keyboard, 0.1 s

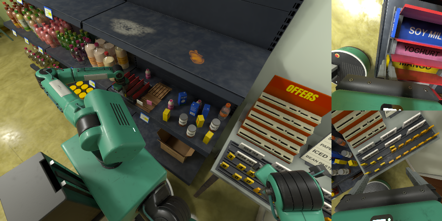R 339 543 109, 35 91 22, 54 0 -84, 110. L -298 885 804, 0 100 0, 59 0 81, 5. Base. Camera 916, 1 81 59, 100 -2 0

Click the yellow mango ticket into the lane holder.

L> z15
